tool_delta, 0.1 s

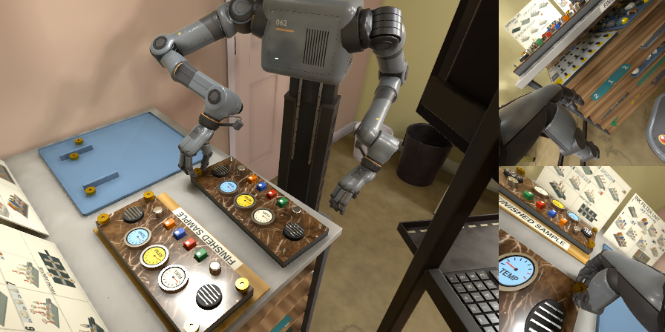R -147 602 782, 0 100 0, -78 0 -62, 18, tips 16 29 123, 25 64 125, 6 64 124, -13 41 58. L 334 751 816, 0 100 0, 83 0 56, 80, tips 17 2 123, 28 -94 124, 6 -95 125, -17 -96 121. Base. Camera 1533, 1 60 80, 100 -1 0

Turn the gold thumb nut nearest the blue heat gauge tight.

R499499500500499515485t503525491i499486495m500489495r500501499 L500500500500500500501t500500500m500501500r500500500 B500500500
